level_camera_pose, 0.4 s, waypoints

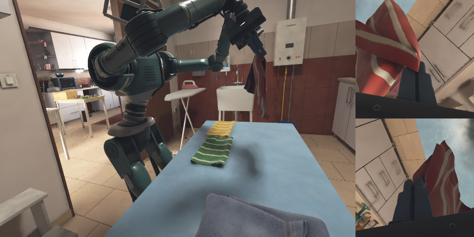R 271 -38 598, 53 85 -9, -75 51 41, 3. L 369 -46 818, 51 83 -22, 86 -50 10, 2. Base. Camera 1172, -2 25 97, 100 8 0
R568490400553585491425551541003 L592488454551583478586450510002 B500500500

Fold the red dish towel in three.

R568490399553584490425552540005 L592489454551583478586450513001
